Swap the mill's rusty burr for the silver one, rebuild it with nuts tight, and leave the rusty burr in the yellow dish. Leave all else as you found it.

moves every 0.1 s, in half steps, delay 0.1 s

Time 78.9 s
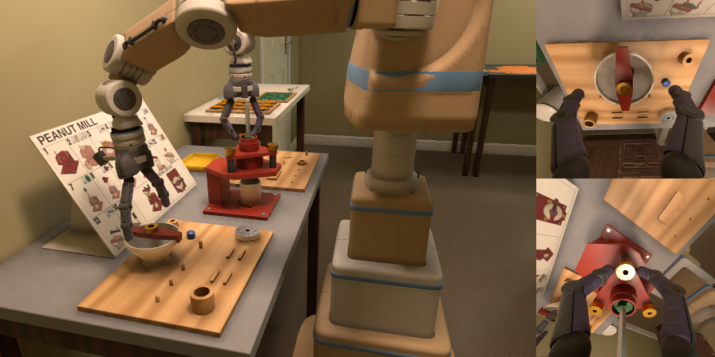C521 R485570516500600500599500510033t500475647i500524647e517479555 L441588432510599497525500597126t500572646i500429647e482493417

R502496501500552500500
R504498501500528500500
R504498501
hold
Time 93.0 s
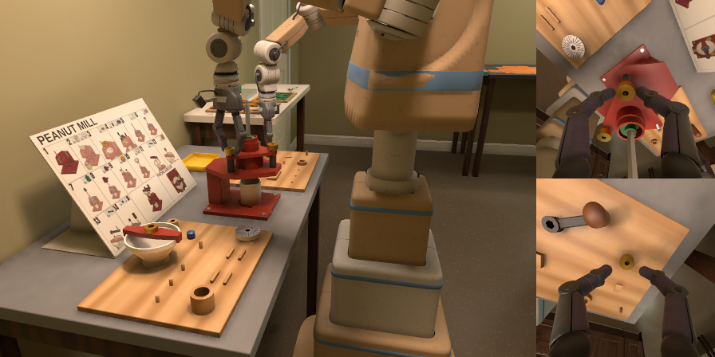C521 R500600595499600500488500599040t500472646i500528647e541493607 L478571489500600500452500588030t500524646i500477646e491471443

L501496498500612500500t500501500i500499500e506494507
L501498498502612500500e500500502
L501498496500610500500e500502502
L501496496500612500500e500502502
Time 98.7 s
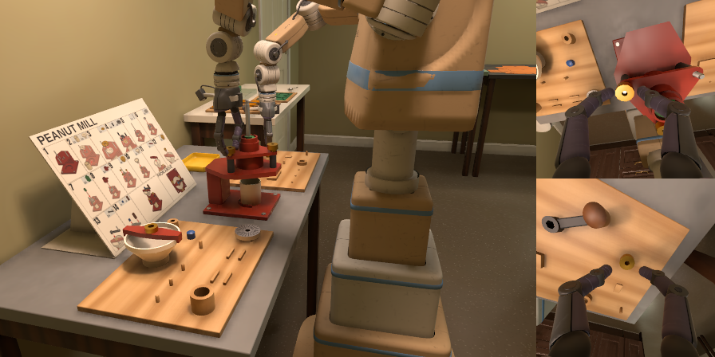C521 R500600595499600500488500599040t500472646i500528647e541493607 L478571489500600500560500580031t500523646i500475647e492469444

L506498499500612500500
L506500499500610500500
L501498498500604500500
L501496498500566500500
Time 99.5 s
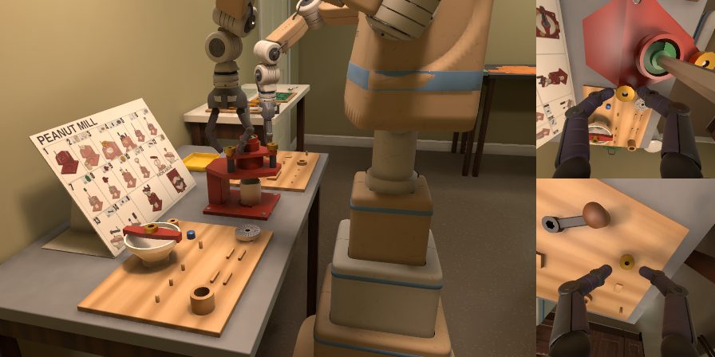C521 R500600595499600500488500599040t500472646i500528647e541493607 L478571489500600500600500491033t500525646i500475647e494466446

hold
Lt500494500i500505500
hold
L501498498500498500500i500505500
L501498498500494500500t500494500i500505500
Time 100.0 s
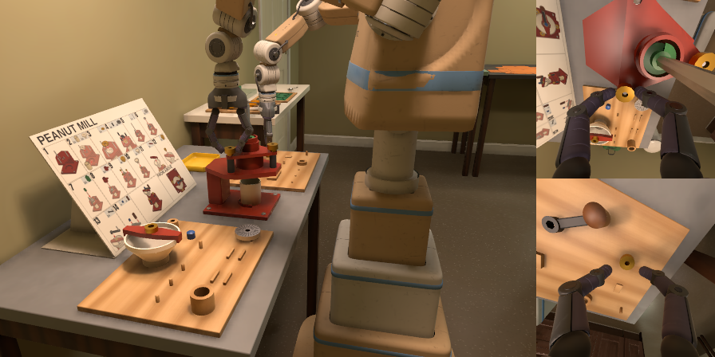C521 R500600595499600500488500599040t500472646i500528647e541493607 L478571489500600500600500492025t500520646i500479647e494466446

L503498497502474500500t500496499i500504499
L503498497502450500500t500491497i500512496
L501498496500422500500t500487494i500520492
L501498498500400500500t500487494i500521491
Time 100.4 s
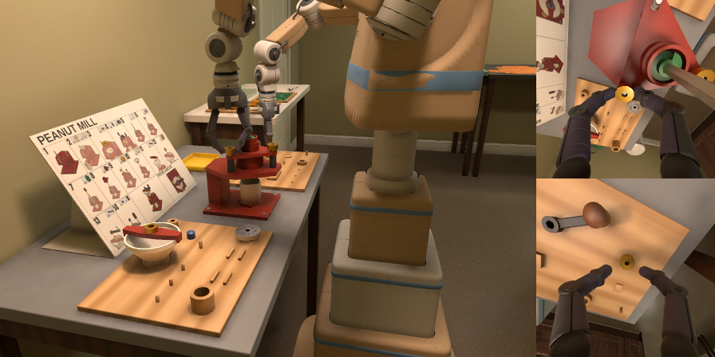C521 R500600595499600500488500599040t500472646i500528647e541493607 L478571489500600500596500527021t500518646i500480646e493468444

L501496498500392500500t500486494i500522491
L501496498500388500500
L503496497500386500500
L503496497500386500500
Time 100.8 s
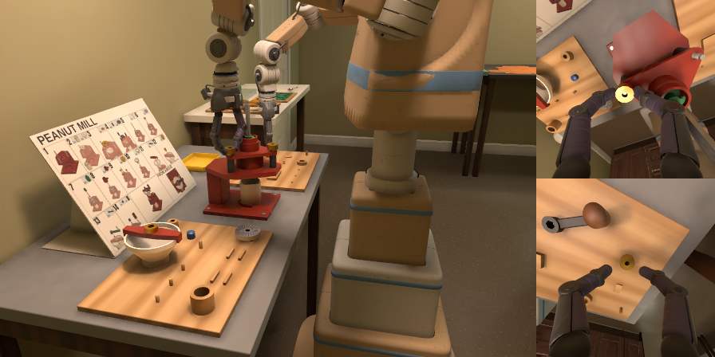C521 R500600595499600500488500599040t500472646i500528647e541493607 L478571489500600500547500589020t500517646i500481646e490473442

L503496497500386500500
L503496497500388500500
L503496497500388498500
L505496497500388498500
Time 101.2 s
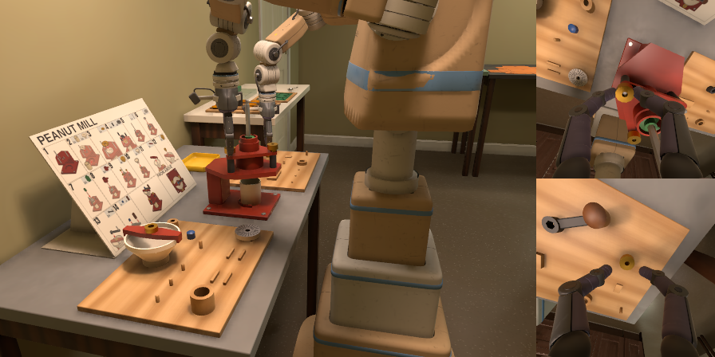C521 R500600595499600500488500599040t500472646i500528647e541493607 L478571489500600500465500594020t500518646i500481646e488478440

L505496497500388500500e499514502
L506496499500388500500e501506506
L506496499500386500500e501502504
L504496499500388500500e501500504
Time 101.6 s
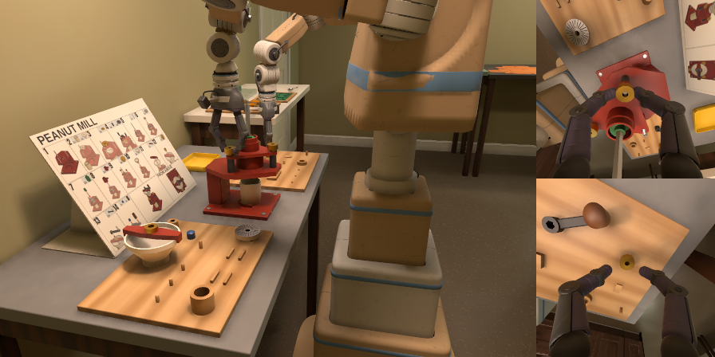C521 R500600595499600500488500599040t500472646i500528647e541493607 L478571489500600500407500537020t500518646i500481646e487480440

L504496499500390500500e501500504
L504496499500396500500e501502504
L504496499502434500500
L504496499502476500500
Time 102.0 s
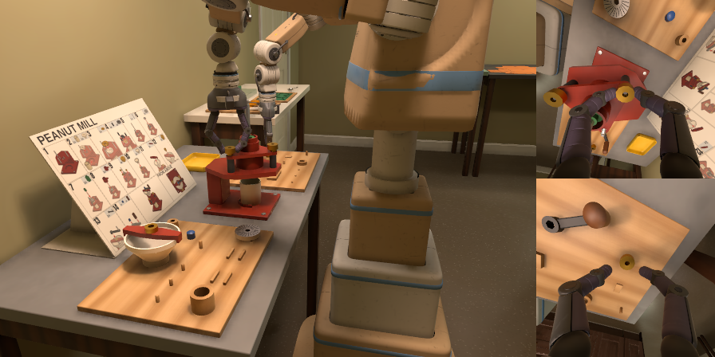C521 R500600595499600500488500599040t500472646i500528647e541493607 L478571489500600500405500470020t500518646i500481646e487481439

hold
hold
L504496499500502500500t500489496i500515494
L504496499500508500500t500496499i500505499
L504496499500528500500t500501500i500499500
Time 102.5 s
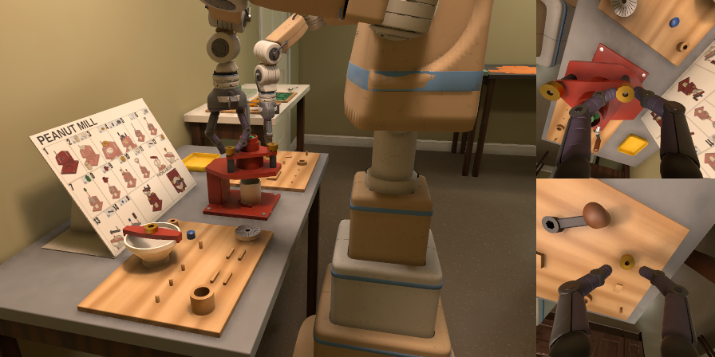C521 R500600595499600500488500599040t500472646i500528647e541493607 L478571489500600500405500468020t500518646i500481646e487481439

L504496499500550500500t500503500i500497500e506484509
L504496499500578500500t500504500i500495500
L502498500500600500500
L501498498500610500500t500501499i500498500
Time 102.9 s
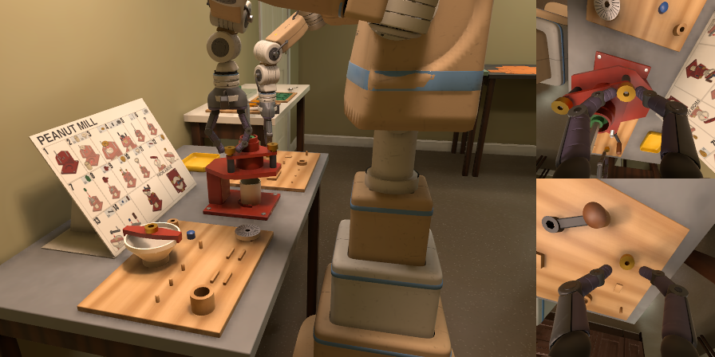C521 R500600595499600500488500599040t500472646i500528647e541493607 L478571489500600500401500514029t500523646i500478646e488477441

L501498496500610500500t500501500i500499500
L503498495500612500500t500501500
L501496498502612500500i500499500
L501496498502614500500t500501500e514476513
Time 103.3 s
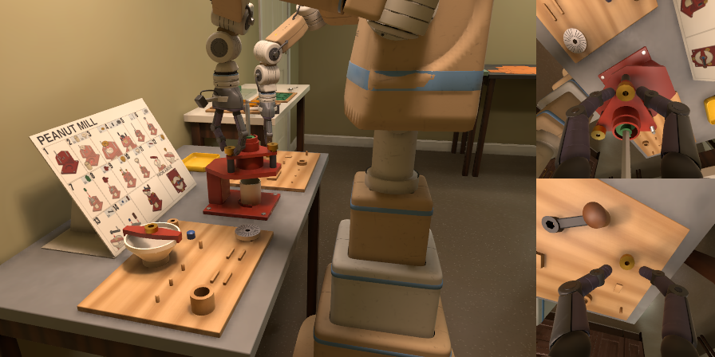C521 R500600595499600500488500599040t500472646i500528647e541493607 L478571489500600500452500588031t500524646i500476647e490472442

L501498496500612502500
L501498496500612502500e508488508
L501496498500612500500e501502504
L501498498500612500500e495510497
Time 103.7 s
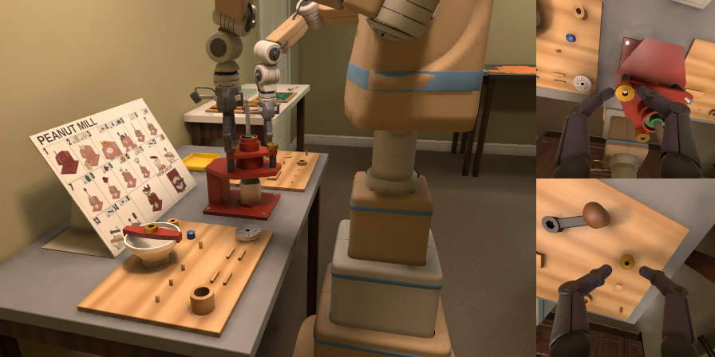C521 R500600595499600500488500599040t500472646i500528647e541493607 L478571489500600500523500597033t500525646i500476647e492469444

L501498498502610500500
L505498497500612500500e500502502
L506498499500616500500
L504498499500612500500t500502500
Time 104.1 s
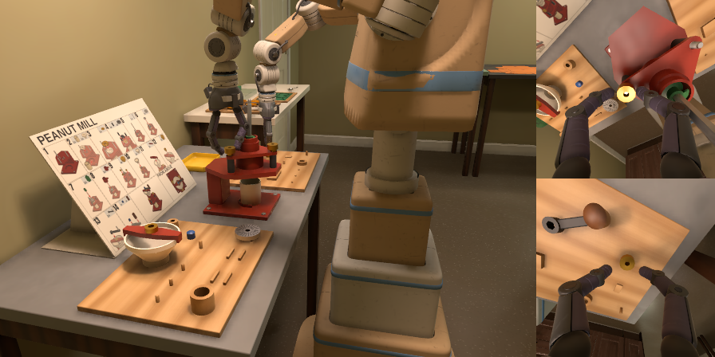C521 R500600595499600500488500599040t500472646i500528647e541493607 L478571489500600500587500549032t500524646i500476647e492469444

L501498498500604502500t500501500
L501498498500566500500
L501498496500526500500
hold
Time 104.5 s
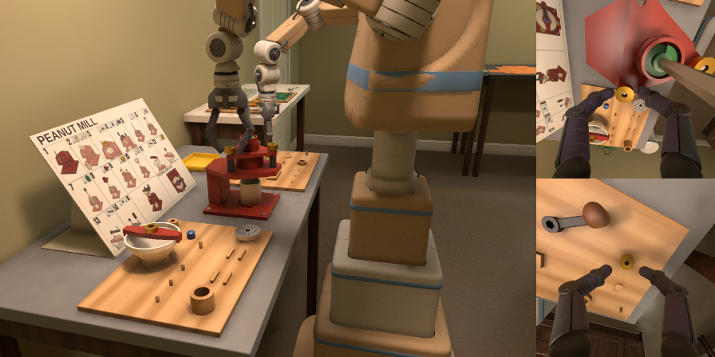C521 R500600595499600500488500599040t500472646i500528647e541493607 L478571489500600500600500491033t500525646i500476647e494466446

hold
Lt500495500i500505500
hold
L501496498500498500500t500495500i500505500
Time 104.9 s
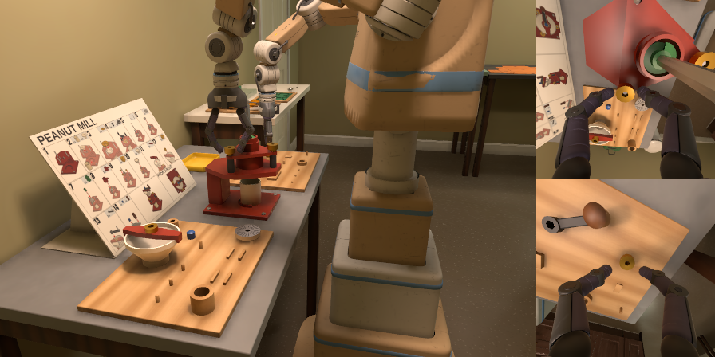C521 R500600595499600500488500599040t500472646i500528647e541493607 L478571489500600500600500491029t500523646i500477647e494466446

L503496497500492500500t500495500i500501500
L503498497500474500500t500497499i500505498
L501498498500452500500t500492497i500513495
L501498498500422500500t500489495i500521492
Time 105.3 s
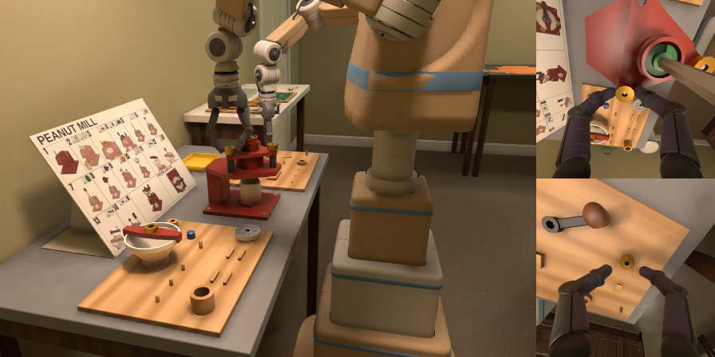C521 R500600595499600500488500599040t500472646i500528647e541493607 L478571489500600500600500504024t500520646i500479647e493467445

L503498497502400500500t500487495i500521492
L503496497500392500500
L503496497500390500500
L503496497500386500500
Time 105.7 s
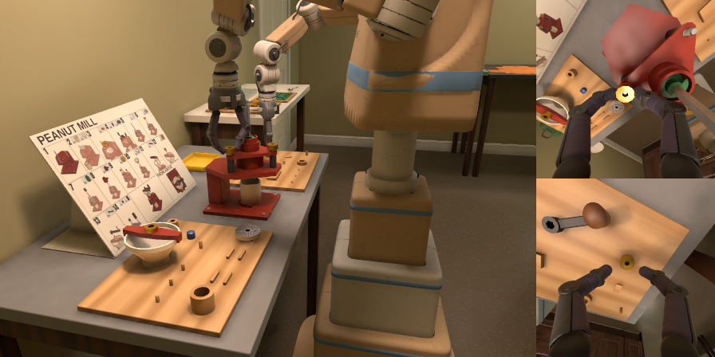C521 R500600595499600500488500599040t500472646i500528647e541493607 L478571489500600500571500570021t500518645i500481646e490472442

L503496497500388500500
L503496497500390500500
L503496497500388500500
L503496497500386500500
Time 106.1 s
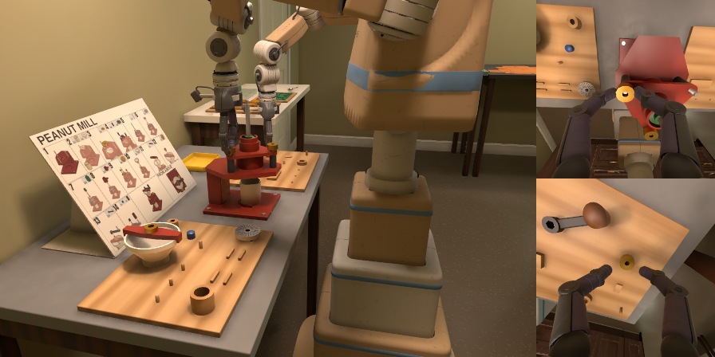C521 R500600595499600500488500599040t500472646i500528647e541493607 L478571489500600500485500599020t500519645i500481646e488477440

L504496499500388500500
L504496499500388500500e499512502
L504496499500386500500e501504506
L504496499500388500500e501500504
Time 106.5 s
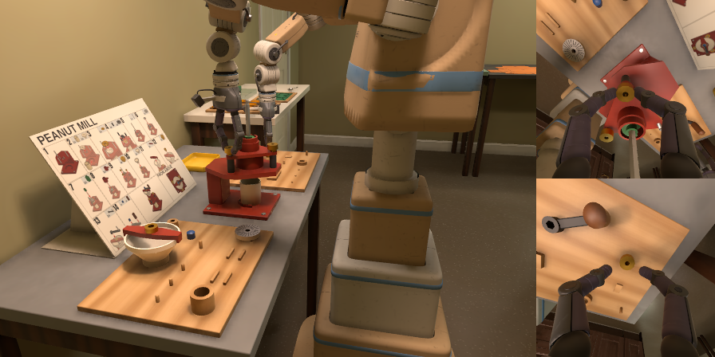C521 R500600595499600500488500599040t500472646i500528647e541493607 L478571489500600500423500564020t500519645i500482646e487480440

L504496499502388500500e500502502
L504496499502388500500e500500500
L504496499500394500500e500500502
L502496500500436500500
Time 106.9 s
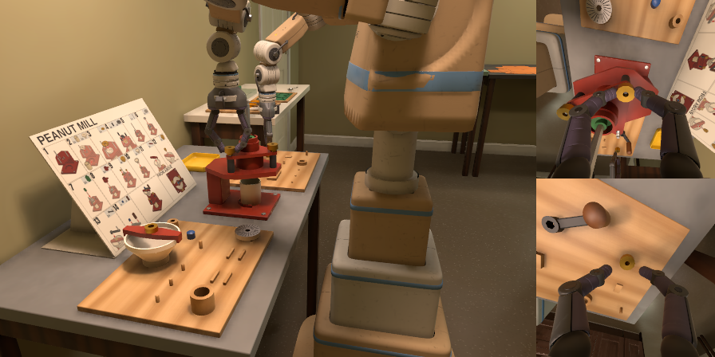C521 R500600595499600500488500599040t500472646i500528647e541493607 L478571489500600500401500486020t500519646i500482646e487480440

L502496500500478500500
hold
hold
Lt500490496i500514495
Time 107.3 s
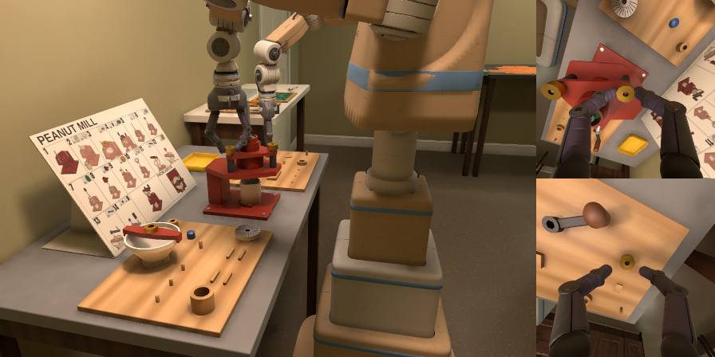C521 R500600595499600500488500599040t500472646i500528647e541493607 L478571489500600500405500468020t500519646i500482646e487480440

L502496500502508500500t500497499i500505499
L502496500502528500500t500501500i500499500
L502498500500550500500t500503500i500497500
L502498500500578500500t500503500i500496500
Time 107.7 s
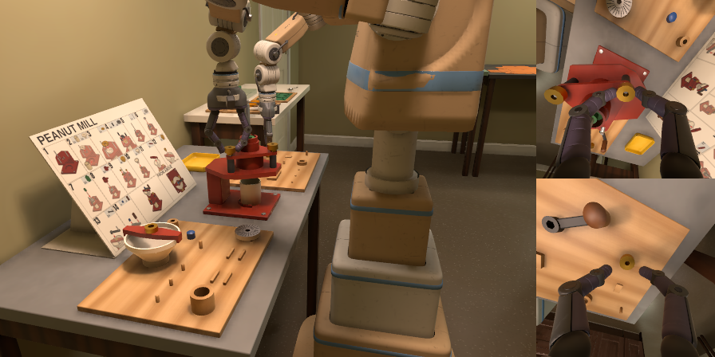C521 R500600595499600500488500599040t500472646i500528647e541493607 L478571489500600500401500486025t500521646i500480646e488479440

L503498497500602500500t500502500e508476508
L503496495500612502500
L501496496500612502500t500501500
L501498496500612500500t500501500i500499500
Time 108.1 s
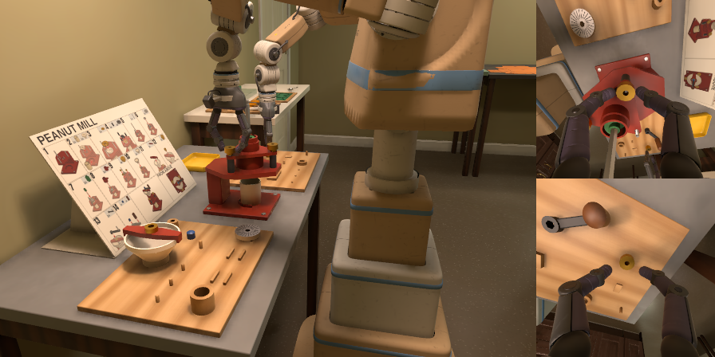C521 R500600595499600500488500599040t500472646i500528647e541493607 L478570489500600500420500560029t500523646i500477646e489474442

L501498498500612500500t500502500i500499500
L501498498500614500500
L503496497500612500500i500499500
L503496497502612500500e508488506
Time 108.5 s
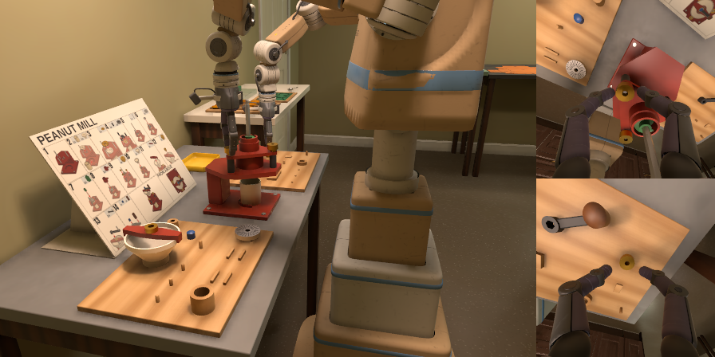C521 R500600595499600500488500599040t500472646i500528647e541493606 L478570489500600500491500600032t500525646i500476646e492469444

L501498498502614500500e500502500
L501498496500612500500e498506500
L501498496500612502500e501502504
L503498497500612500500e501502504
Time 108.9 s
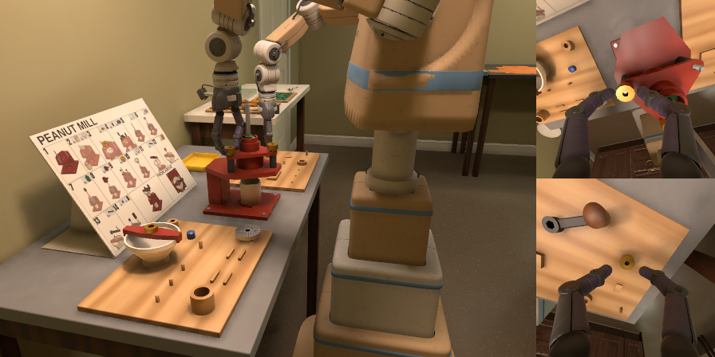C521 R500600595499600500488500599040t500472646i500528647e541493607 L478570489500600500568500573031t500524646i500476646e492469444

L506498499500612500500
L504498499500612500500
L501498498500604502500
L501498498500566500500
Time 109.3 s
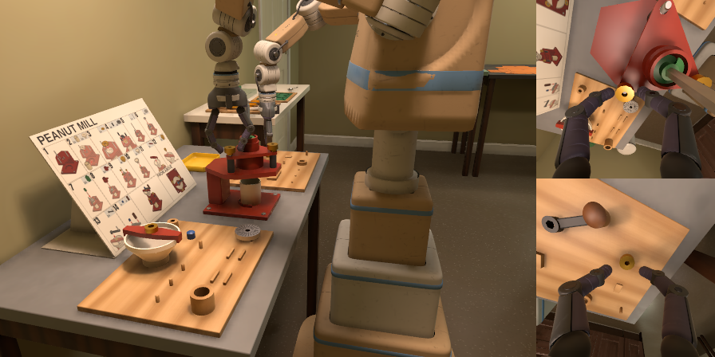C521 R500600595499600500488500599040t500472646i500528647e541493607 L478571489500600500600500501033t500525646i500476646e494466446

L501496496500522500500
hold
L501498498
hold
hold
